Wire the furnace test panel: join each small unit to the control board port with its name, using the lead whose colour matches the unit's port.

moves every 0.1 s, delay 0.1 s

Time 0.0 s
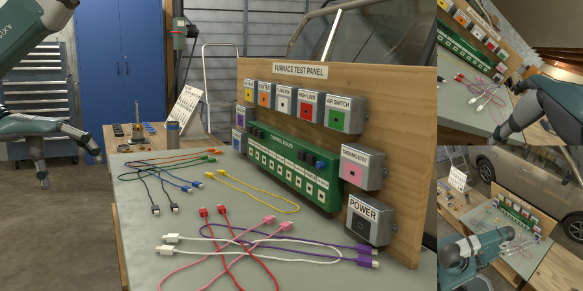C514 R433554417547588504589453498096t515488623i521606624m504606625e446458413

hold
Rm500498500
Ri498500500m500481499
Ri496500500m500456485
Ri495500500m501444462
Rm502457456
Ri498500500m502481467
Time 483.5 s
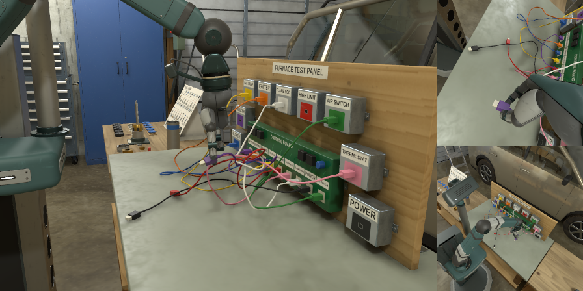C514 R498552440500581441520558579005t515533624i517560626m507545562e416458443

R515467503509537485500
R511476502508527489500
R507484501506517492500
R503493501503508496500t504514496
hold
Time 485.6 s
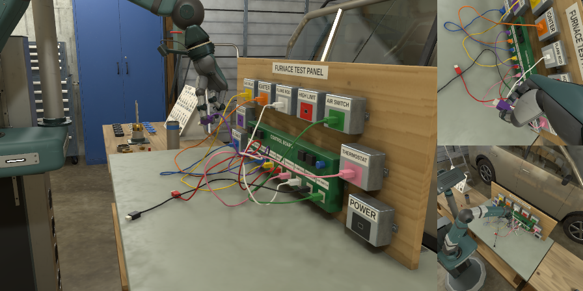C514 R492539478491589455568539562005t517533624i517560626m507545562e395452482

B428500500
B427500500
B427500500
B428500500
B431500500
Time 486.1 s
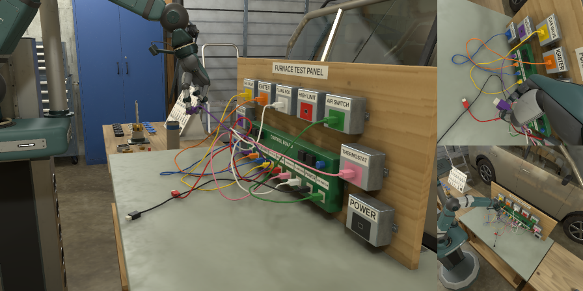C514 R480539514491589455568539562005t517533624i517560626m507545562e383452518

B434500500
B438500500
B444500500
B450500500
B456500500
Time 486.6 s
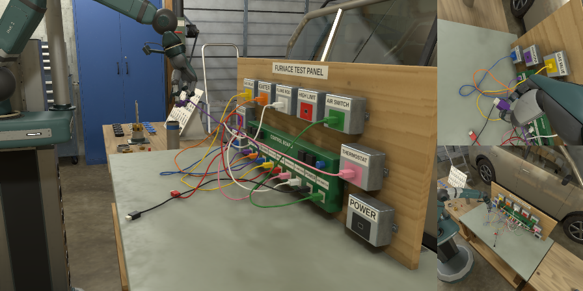C514 R470539546491589455568539562005t517532624i517560626m507545562e373452548

B464500500
B472500500
B480500500
B489500500
hold
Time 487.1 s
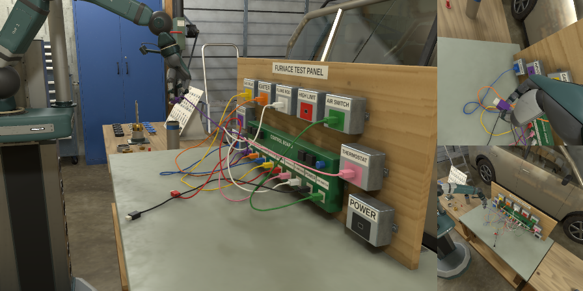C514 R465539561491589455568539562005t517532624i517560626m507545562e369452561

hold
hold
hold
hold
hold
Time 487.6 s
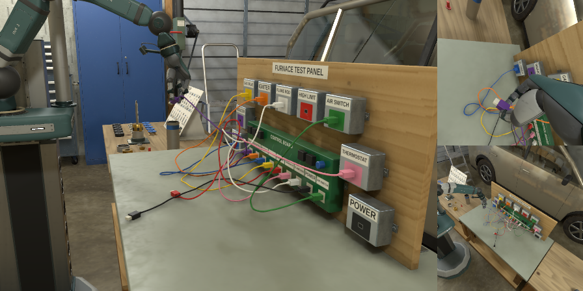C514 R465539561491589455568539562005t517532624i517560626m507545562e369452561

R500501507501501499500
R500502516502501498500
R499504527503502497500
R499506536504503496500
R499507541505503495500
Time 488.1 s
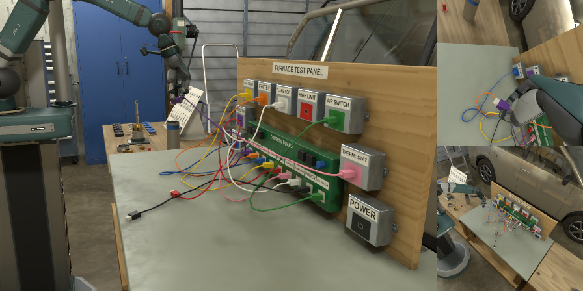C514 R465540569493590458571535562005t517532624i517560626m507545562e368452564

R499507543505503495500
R500507543506503495500
R500507543506503496500
R499507541507504496500
R497506533507506496500
